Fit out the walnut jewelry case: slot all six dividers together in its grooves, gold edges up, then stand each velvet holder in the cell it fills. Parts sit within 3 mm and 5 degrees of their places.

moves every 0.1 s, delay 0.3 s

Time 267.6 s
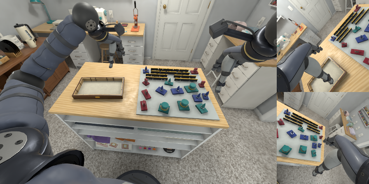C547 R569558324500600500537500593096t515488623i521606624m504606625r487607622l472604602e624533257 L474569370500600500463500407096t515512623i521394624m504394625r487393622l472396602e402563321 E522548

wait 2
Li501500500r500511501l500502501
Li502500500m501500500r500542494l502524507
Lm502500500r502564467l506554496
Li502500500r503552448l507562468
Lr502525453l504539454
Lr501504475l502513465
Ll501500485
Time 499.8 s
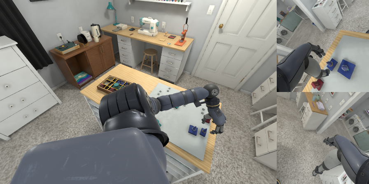C545 R616559224500600500598500520096t515488623i521606624m504606625r487607622l472604602e590533141 L601645325500600500453500588049t514485624i524422625m507421625r490460566l479461560e518612336 E579546

L500518500t500499500i500501500m500501500
L500516500t500495499i499502500m500503499r500500499l500500499
L499511500t500498500i500503500m500503500r500500501l500501500
L499505500t500496500r500500501
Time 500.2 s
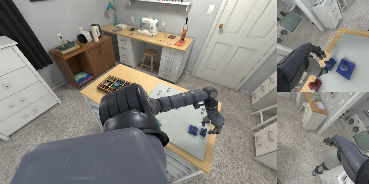C545 R616559224500600500598500519096t515488623i521606624m504606625r487607622l472604602e590533141 L602651324500600500453500588027t515475625i524433625m507432626r490460566l479461560e517613335 E579546

Lt500501500i500501500m499500500r500500501
L500500500t500495499i500503499m500503499r500500499l500500499
Lt500498500i500501500m500501500l500499500
Lt500496500i500502500m500503500l500499500
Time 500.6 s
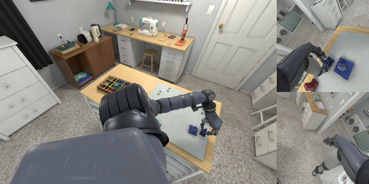C545 R616559224500600500598500519096t515488623i521606624m504606625r487607622l472604602e590533141 L601655324500600500453500588023t515473624i524435625m507434625r490460567l479461560e517614334 E579546

Lt500497500i500503500m500504500
Lt500496500i500505500m500505500
Lm500505500r500500501
Lt500497500i500504500m500505500
Lt500501500i500505500m500505500
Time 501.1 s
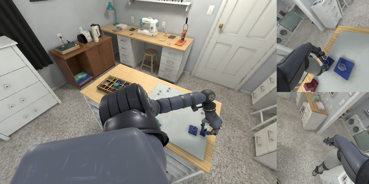C545 R616559224500600500598500519096t515488623i521606624m504606625r487607622l472604602e590533141 L601655324500600500453500588017t515470624i524437625m506437625r490460566l478461559e517614334 E579546

Li500503500m500500499
Lt500495499i499501499m500501499r500500499
Lt501489497i499501499m500502498r500500497l501500498
Lm500503499
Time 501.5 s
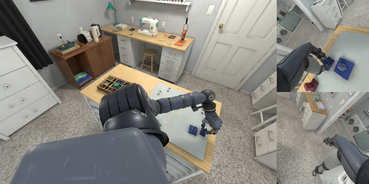C545 R616559224500600500598500519096t515488623i521606624m504606625r487607622l472604602e590533141 L601655324500600500453500588011t515468624i524442626m506442626r490460566l478461560e517614334 E579546

Lt500492498i500503499m500504499r500500497l501500497
Lr500500497
Lt500494498m499505498r500500497l500500498
Lt500493498i499504499r500500497l500500498
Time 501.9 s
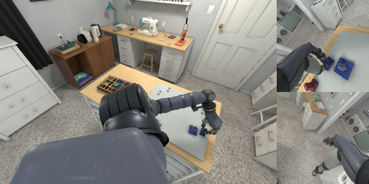C545 R616559224500600500598500520096t515488623i521606624m504606625r487607622l472604602e590533141 L601655324500600500453500588010t516466624i524441625m507442625r490460564l479461558e517614334 E579546

hold
L500498500t500492498r500500497l501499498
L500491500l500499498
L500481501r500499498l500499498
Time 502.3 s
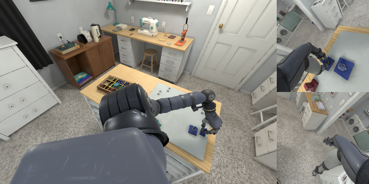C545 R616559224500600500598500520096t515488623i521606624m504606625r487607622l472604602e590533141 L601655324500600500453500588009t515467624i524442625m506442625r490460561l479460555e517614334 E579546

L498470502500499500500r500499498l500499498
L493464505500497500500
L480468514500491500500
L467477525500484500500r499499499l500499499e463501512
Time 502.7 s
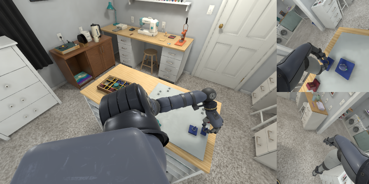C545 R616559224500600500598500520096t515488623i521606624m504606625r487607622l472604602e590533141 L601651324500600500453500588009t515466624i524442625m506443625r490460558l479459553e517613335 E579546

L458488532499479500500t500491497i499504498e450503508
L454496536499476500500t500490497i499505498m500505498r500498499e443502504
L453499536500475501500e443501498
L454500535500474501500e448502491
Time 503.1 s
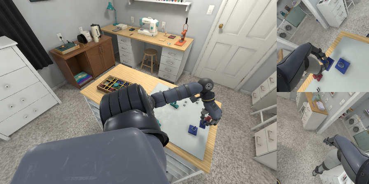C545 R616559224500600500598500520096t515488623i521606624m504606625r487607622l472604602e590533142 L593637331500600501442500581009t515466624i524442625m506443625r490459557l479458551e508612340 E579546

L457501534500474501500e453503486
L458501533500474501500e458504483
L458501532500474500500e464504480
L459501532500474500500e469504478
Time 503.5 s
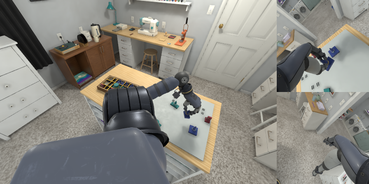C545 R616559224500600500598500520096t515488623i521606624m504606625r487607622l472604602e590533141 L573636346500600500416501554009t515466624i524442625m506443625r490457556l478458551e484613338 E579546

L460501531500474501500e474503478
L461501531501474501500e478503479
L461501530501474501500e482503479
L462501529500474501500
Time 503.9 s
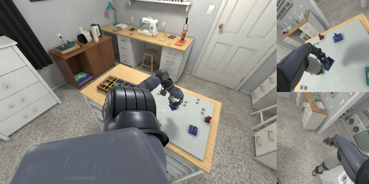C545 R616558224500600500598500520096t515488623i521606624m504606625r487607622l472604602e590533141 L555636360501600499401501517009t515466624i524442625m506443625r490457556l478458551e467614330 E579546

L462501530500474500500
L462501530500474500500
L462501529500474501500
L462500529500474501500
